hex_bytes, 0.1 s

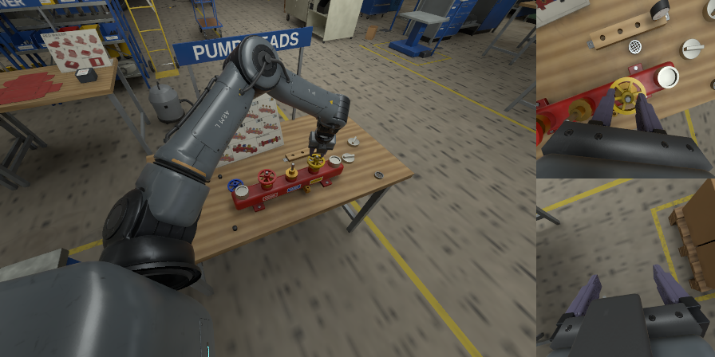R 240 746 -238, 46 88 13, 26 0 -96, 94. L 211 582 603, 4 96 29, 99 0 -13, 38. Base. Head 75 52. Camera 1594, 0 78 62, 100 0 0

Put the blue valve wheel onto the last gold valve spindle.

8008008008008008000007D66EF79B80E7CF80A993800800800800800
